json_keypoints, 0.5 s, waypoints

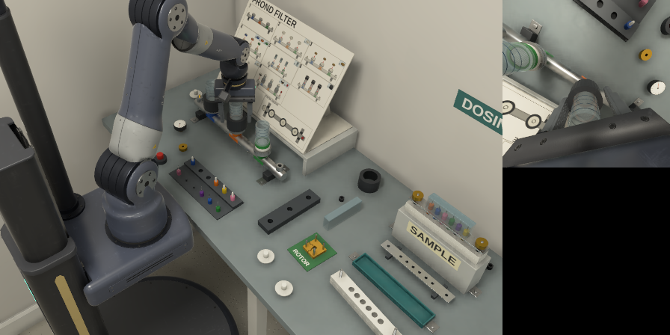R 459 134 901, 0 0 -100, -79 61 0, 66. Base. Camera -233 -850 1892, 43 57 -70, 79 -61 -1
{"arm": {"points": [459.2, 134.2, 1020.8, 493.5, 107.6, 901.0, 425.2, 160.1, 900.7]}, "base": [0.0, 0.0, 0.000]}

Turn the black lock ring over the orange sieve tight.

{"arm": {"points": [458.6, 133.6, 1021.2, 498.4, 151.0, 901.3, 419.9, 115.8, 901.0]}, "base": [-0.2, 0.0, 0.000]}
